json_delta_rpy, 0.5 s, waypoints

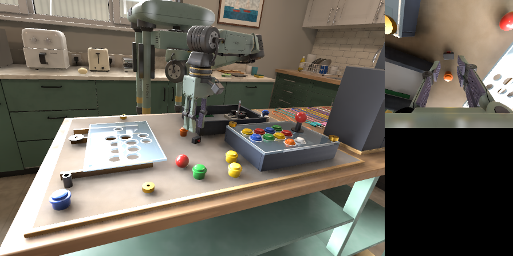R 679 -97 72, 0 0 -100, 36 -93 0, 38. Base. Camera 1235 -357 305, -85 38 -38, 38 92 8

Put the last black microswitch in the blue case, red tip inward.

{"arm": {"position": {"x": -2.0, "y": -1.5, "z": -37.7}, "rotation": {"roll": 0.0, "pitch": -0.1, "yaw": 3.8}}, "base": {"forward": -0.2, "left": 0.0, "turn_left": 0.0}}
